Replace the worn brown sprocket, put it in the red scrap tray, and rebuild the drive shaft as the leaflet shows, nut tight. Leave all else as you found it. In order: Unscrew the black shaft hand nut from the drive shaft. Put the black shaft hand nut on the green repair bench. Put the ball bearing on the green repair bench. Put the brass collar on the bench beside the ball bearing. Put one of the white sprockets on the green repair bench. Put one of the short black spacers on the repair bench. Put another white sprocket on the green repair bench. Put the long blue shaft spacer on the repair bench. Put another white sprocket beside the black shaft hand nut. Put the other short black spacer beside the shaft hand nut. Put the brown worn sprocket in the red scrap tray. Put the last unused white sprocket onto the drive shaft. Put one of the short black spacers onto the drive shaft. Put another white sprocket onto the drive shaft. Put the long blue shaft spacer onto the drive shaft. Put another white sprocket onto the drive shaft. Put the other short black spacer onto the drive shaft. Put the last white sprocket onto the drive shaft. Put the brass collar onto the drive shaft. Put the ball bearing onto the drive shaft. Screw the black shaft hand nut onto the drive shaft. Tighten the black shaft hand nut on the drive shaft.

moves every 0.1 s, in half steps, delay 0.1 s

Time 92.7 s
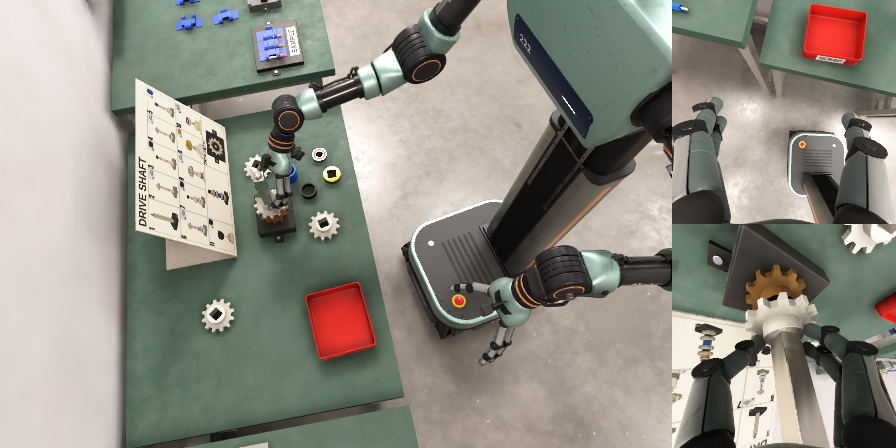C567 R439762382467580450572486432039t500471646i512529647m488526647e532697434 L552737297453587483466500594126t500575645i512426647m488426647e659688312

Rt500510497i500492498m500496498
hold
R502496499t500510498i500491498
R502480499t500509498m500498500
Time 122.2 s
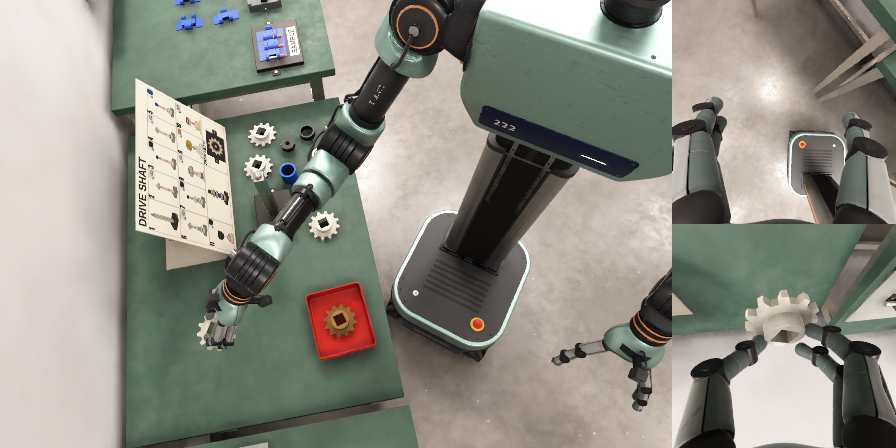C567 R421733294447580470533487406035t500473645i512530646m488520645e492698379 L608737269476587456413500549126t500575645i512426647m488426647e679688351

R549416442499462498500
R543424448500466500500
R534438461500472500500
R526452471498478501500
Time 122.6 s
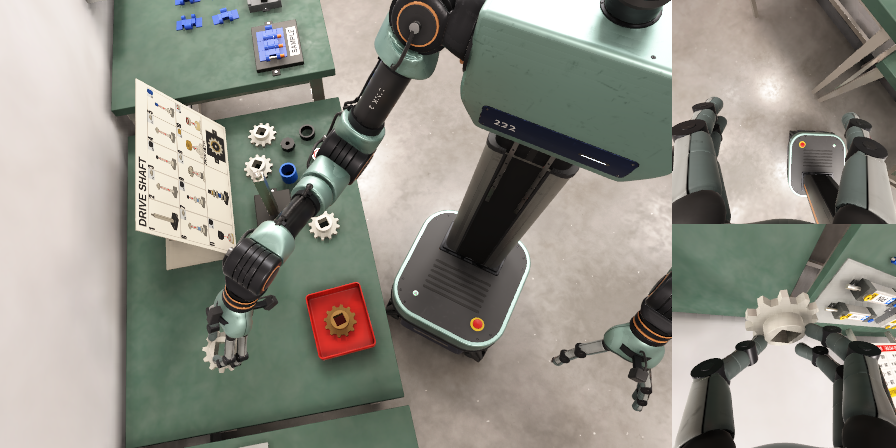C567 R431717282457580458556487418035t500473645i512530646m488520645e492697372 L608737269476587456413500549126t500575645i512426647m488426647e679688351

R519468481498486501500
R509484492
R503492498499498498500
hold
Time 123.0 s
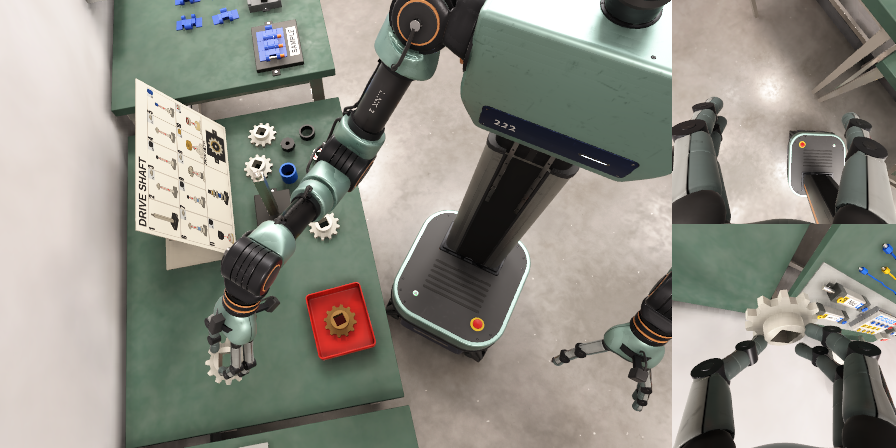C567 R435710277462579453565487425035t500473645i512530646m488520645e492696369 L608737269476587456413500549126t500575645i512426647m488426647e679688351

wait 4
R502498503
hold
hold
hold
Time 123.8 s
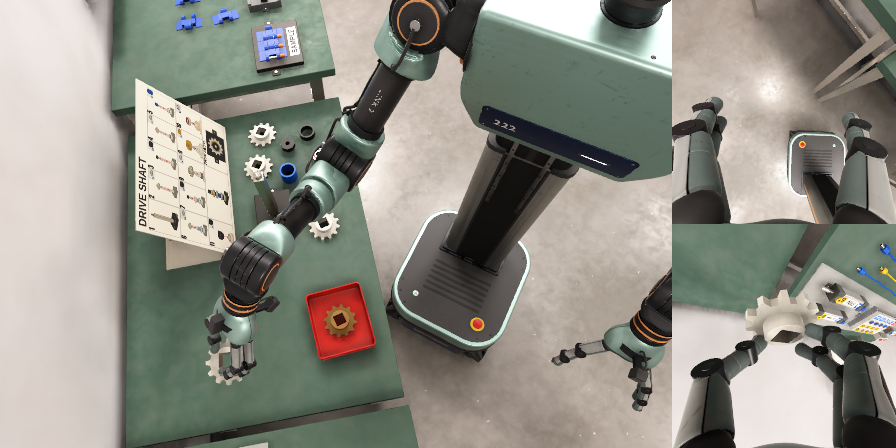C567 R435710277463580452565486425035t500473645i512530646m488520645e492696369 L608737269476587456413500549126t500575645i512426647m488426647e679688351

B499500498
B498500489
B495500477
R500496504 B492500465
R500496504500500500500 B489501454
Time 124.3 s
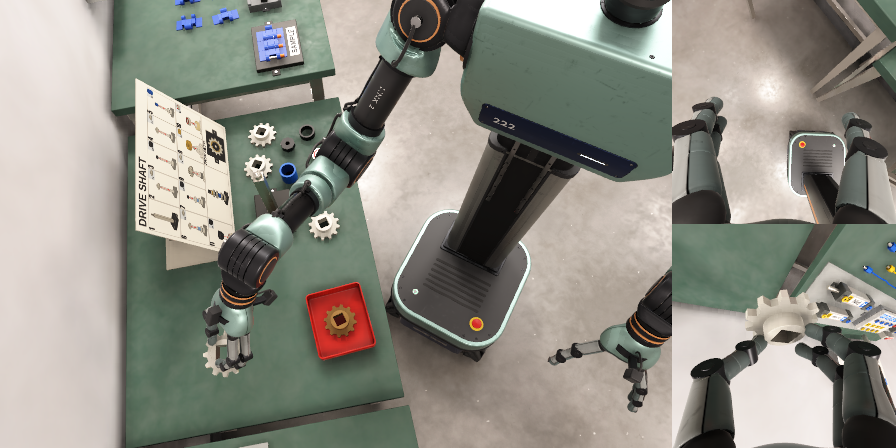C567 R433710282461580454562486423035t500473645i512530646m488520645e492696373 L606737269474587457414500551126t500575645i512426647m488426647e679688349

R502496506 B486501443
B484501434
B483501429
B482502423
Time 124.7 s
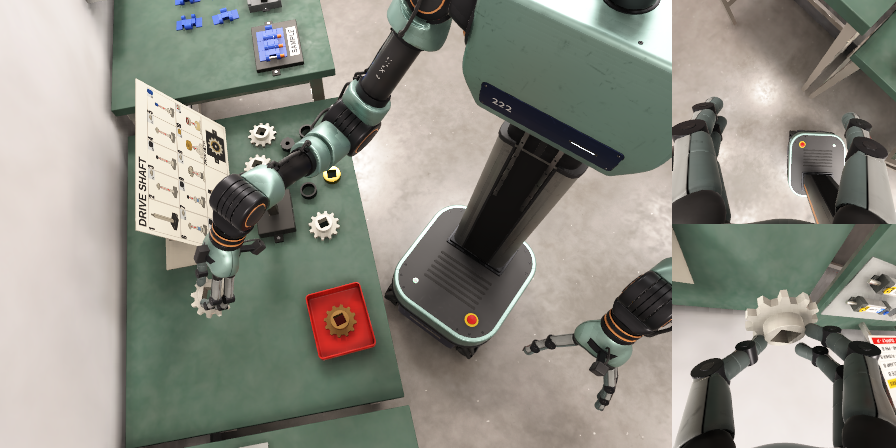C567 R423710312454580461550486414035t500473645i512530646m488520645e496696392 L592737273468587462423500564126t500575645i512426647m488426647e676687340

B482502419
B482502420
B482502420
B482501423
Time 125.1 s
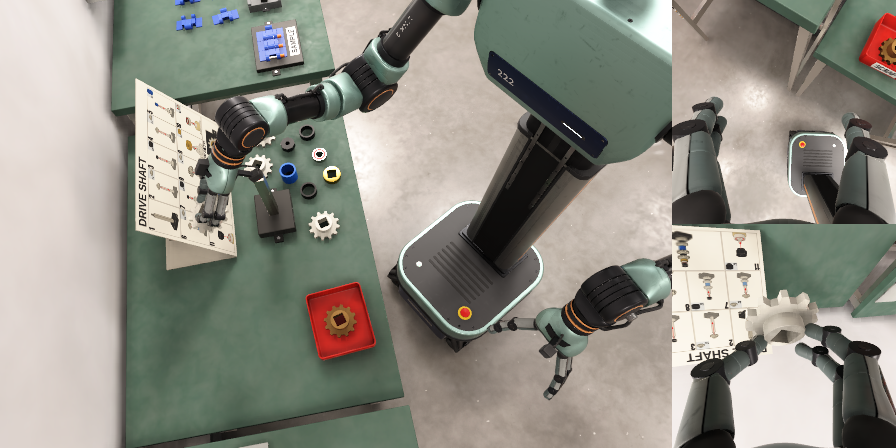C567 R418710357447580472529486405035t500473645i512530646m488520645e506696419 L573737280460587470440500580126t500575645i512426647m488426647e670688327

B484501430
B485501436
B488501447
B490500457
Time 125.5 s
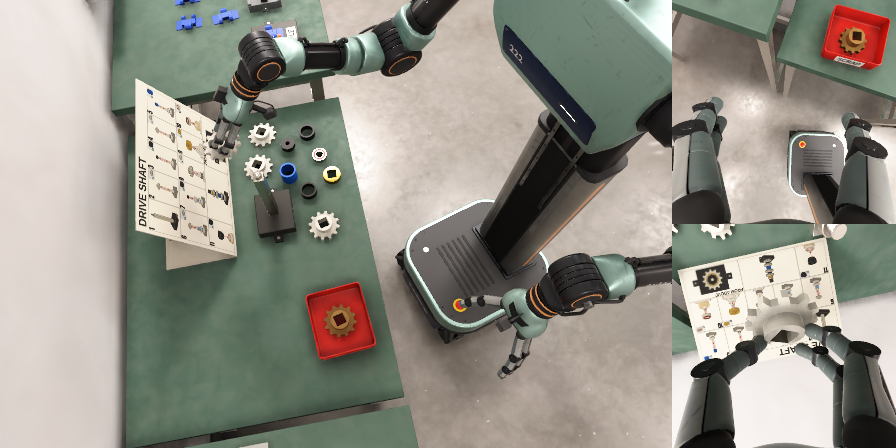C567 R422710399442580483509486401035t500473645i512530646m488520645e521696440 L557737291455587479458500591126t500575645i512426647m488426647e662688316

B493500468
B495500479
hold
hold
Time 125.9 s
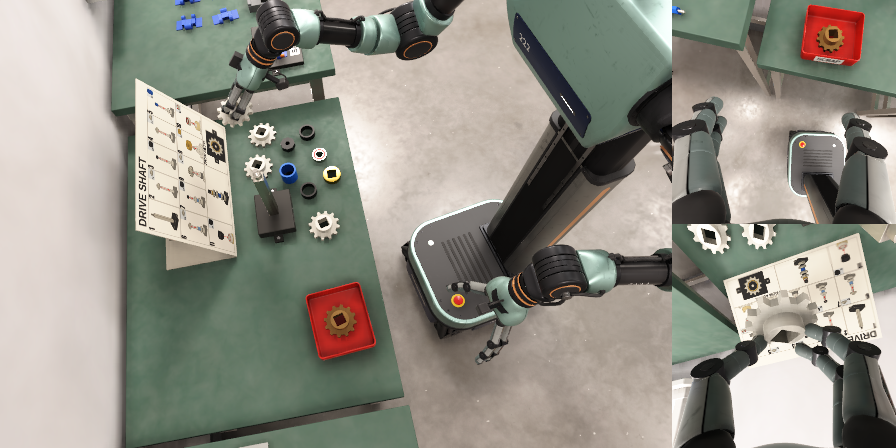C567 R427710418440580489499486401035t500473645i512530646m488520645e530696449 L551737297453587484467500594126t500575645i512426647m488426647e658688312

hold
hold
hold
hold
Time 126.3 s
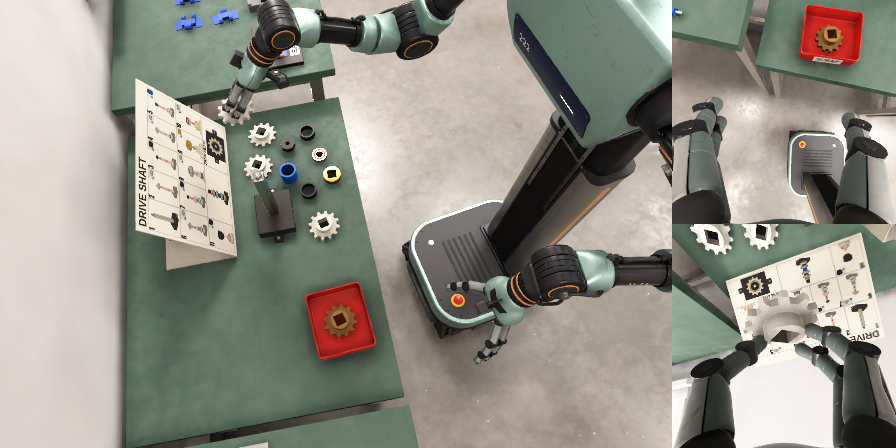C567 R427710419441580490498486401035t500473645i512530646m488520645e530696450 L550737297453587484467500595126t500575645i512426647m488426647e658688312

hold
hold
R502498499
R505498492500494500500
